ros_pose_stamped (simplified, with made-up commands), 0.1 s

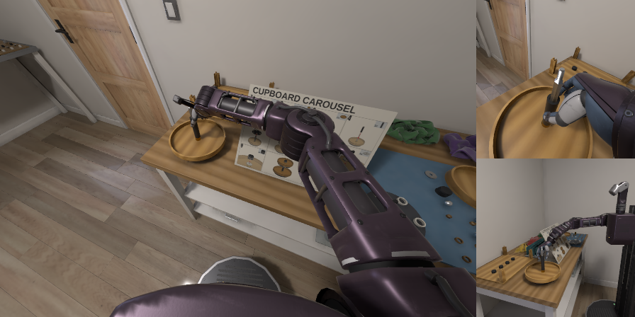R 599 223 135, -1 48 -88, 100 4 0, 18, tips 13 18 105, 14 62 105, 6 37 56, -8 34 49, -18 34 44. Base. Head 6 52. Camera 127 7 524, 62 6 -79, 10 -100 0
pose: {position: {x: 0.5992, y: 0.2230, z: 0.1349}, orientation: {x: -0.672, y: -0.697, z: -0.175, w: 0.178}}
gripper: {position: 0.0182}
thumb: {thumb_x: 0.0135, thumb_y: 0.0184, thumb_z: 0.1046}
index: {index_x: 0.0136, index_y: 0.0617, index_z: 0.1053}
middle: {middle_x: 0.0056, middle_y: 0.0366, middle_z: 0.0560}
ring: {ring_x: -0.0084, ring_y: 0.0344, ring_z: 0.0492}
little: {little_x: -0.0179, little_y: 0.0337, little_z: 0.0442}
base: {forward: 0.0000, left: 0.0000, turn_left: 0.000}
head: {pan: 0.098, tilt: 0.902}

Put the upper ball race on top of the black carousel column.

pose: {position: {x: 0.5993, y: 0.2223, z: 0.1360}, orientation: {x: -0.672, y: -0.697, z: -0.174, w: 0.177}}
gripper: {position: 0.0188}
thumb: {thumb_x: 0.0126, thumb_y: 0.0171, thumb_z: 0.1046}
index: {index_x: 0.0128, index_y: 0.0607, index_z: 0.1052}
middle: {middle_x: 0.0056, middle_y: 0.0361, middle_z: 0.0614}
ring: {ring_x: -0.0085, ring_y: 0.0342, ring_z: 0.0512}
little: {little_x: -0.0182, little_y: 0.0336, little_z: 0.0468}
base: {forward: 0.0001, left: 0.0001, turn_left: 0.000}
